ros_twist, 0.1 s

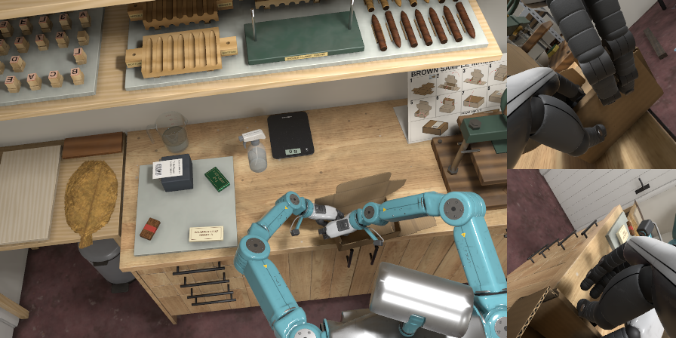R 469 85 84, 29 9 -95, -10 99 6, 12, tips 14 37 122, 21 64 126, 4 64 125. L 525 80 43, 0 -24 -97, 0 97 -24, 9, tips 17 -42 121, 21 -67 125, 4 -66 125. Base. Camera -240 290 1676, 54 2 -84, -8 -99 -8

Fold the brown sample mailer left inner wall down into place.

right_twist: {linear: {x: 0.002, y: -0.002, z: -0.008}, angular: {x: 0.00, y: 0.00, z: 0.00}}
right_gripper: {position: 0.024}
right_thumb: {thumb_x: 0.001, thumb_y: -0.018, thumb_z: 0.002}
right_index: {index_x: 0.000, index_y: 0.000, index_z: 0.000}
right_middle: {middle_x: 0.000, middle_y: 0.000, middle_z: 0.000}
left_twist: {linear: {x: 0.000, y: 0.000, z: 0.000}, angular: {x: 0.00, y: 0.00, z: 0.00}}
left_gripper: {position: 0.000}
left_thumb: {thumb_x: 0.000, thumb_y: 0.000, thumb_z: 0.000}
left_index: {index_x: 0.000, index_y: 0.000, index_z: 0.000}
left_middle: {middle_x: 0.000, middle_y: 0.000, middle_z: 0.000}
cmd_vel: {linear: {x: 0.000, y: 0.000}, angular: {z: 0.00}}
